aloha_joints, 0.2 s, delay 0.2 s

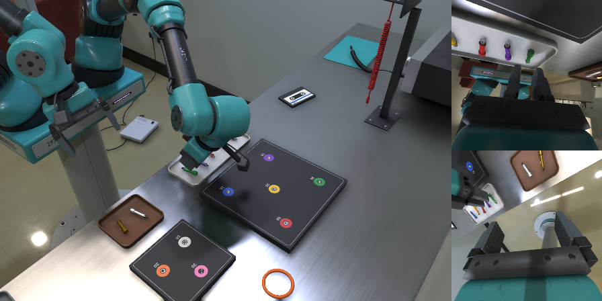R joints -10 13 133 -44 22 -110, 513 -232 1024, 34 12 -93, -38 -89 -26, 94. L joints -26 67 60 1 89 -143, 639 -72 905, -53 -5 -85, 9 -100 0, 23. Camera 1122 -577 1543, -45 60 -66, 81 59 -2
[-0.458, 1.162, 1.051, 0.012, 1.550, -2.501, 0.25, -0.172, 0.219, 2.317, -0.765, 0.386, -1.914, 1.00]

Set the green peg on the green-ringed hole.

[-0.454, 1.174, 1.071, 0.013, 1.514, -2.498, 0.25, -0.172, 0.219, 2.317, -0.764, 0.386, -1.914, 1.00]
